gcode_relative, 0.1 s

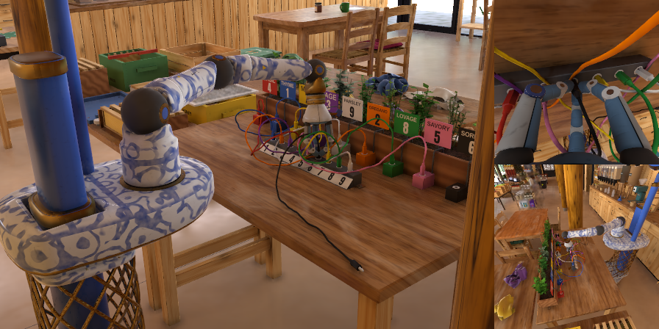R 641 45 878, -14 -25 -96, -50 -82 28, 6, tips 0 -13 144, 7 6 145, -9 6 145. Base. Camera -443 -1166 1505, 52 77 -38, 82 -57 -4

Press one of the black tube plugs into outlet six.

G91 G1 X-0.6 Y0.1 Z-2.3 A0.0 B0.0 C0.0 S38.9
